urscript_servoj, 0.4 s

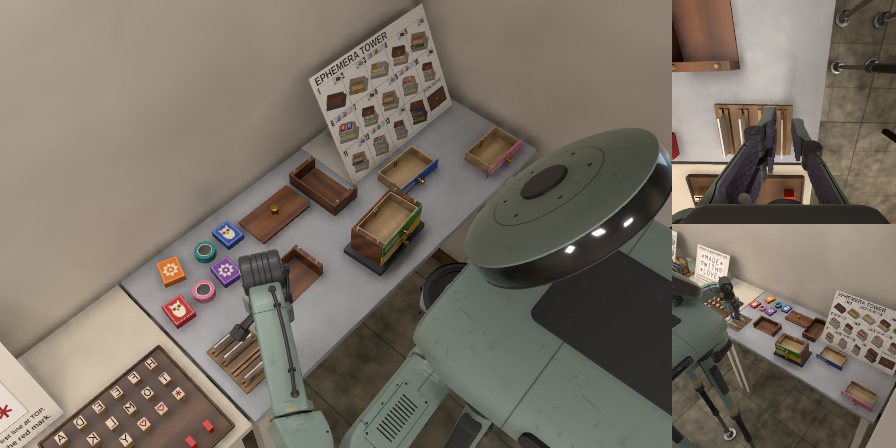R joints -101 96 74 133 -106 -97 57, 503 186 896, 0 -1 -100, -100 2 0, 16. Torso joints 620. Base. Camera 56 503 2005, 39 -44 -81, -74 -67 0
servoj([-1.7702, 1.6827, 1.2930, 2.3248, -1.8530, -1.6932, 0.9978])
rq_move(220)
set_torso([0.620])
set_base([0.000, 0.000, 0.0000])

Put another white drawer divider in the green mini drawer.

servoj([-1.8277, 1.6487, 1.3765, 2.2531, -1.7568, -1.6709, 1.1570])
set_base([0.000, 0.000, -0.0001])
